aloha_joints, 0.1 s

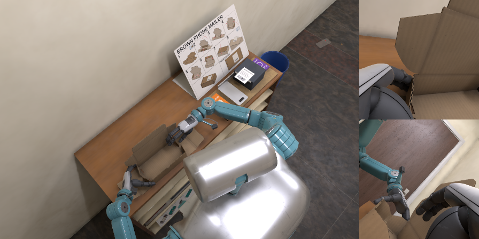R joints 24 37 -33 92 126 -59 -89, 416 -87 71, 5 74 -67, 5 67 74, 72, tips 15 3 124, 21 90 126, 4 90 125. L joints 5 31 -16 113 62 -52 35, 413 107 33, -14 -81 -57, -99 8 14, 96, tips 15 15 121, 21 -109 121, 5 -111 125. Torso joints 332. Base. Camera -9 198 1223, 38 -29 -88, -69 -72 -6
[0.082, 0.537, -0.277, 1.979, 1.085, -0.910, 0.614, 1.00, 0.015, 0.015, 0.121, 0.021, -0.109, 0.121, 0.005, -0.111, 0.125, 0.424, 0.648, -0.570, 1.601, 2.195, -1.035, -1.550, 0.75, 0.015, 0.003, 0.124, 0.021, 0.090, 0.126, 0.004, 0.090, 0.125, 0.332, 0.000, 0.000, 0.000]

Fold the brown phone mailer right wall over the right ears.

[0.085, 0.536, -0.280, 1.976, 1.086, -0.915, 0.617, 0.99, 0.015, -0.004, 0.125, 0.020, -0.100, 0.123, 0.005, -0.094, 0.127, 0.387, 0.713, -0.489, 1.581, 2.268, -1.127, -1.587, 0.75, 0.014, 0.004, 0.124, 0.021, 0.091, 0.126, 0.004, 0.090, 0.125, 0.332, 0.000, 0.000, 0.000]
